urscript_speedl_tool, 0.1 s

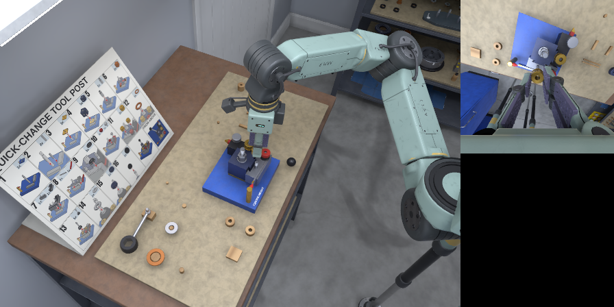R 75 734 568, 0 100 0, 14 0 99, 21. Base. Camera 906, 1 80 60, 100 -1 0

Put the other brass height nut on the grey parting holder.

speedl(in_tool([0.000, 0.000, 0.073, 0.00, 0.00, 0.00]), a=5)
rq_move(228)
set_base([0.000, 0.000, 0.00])
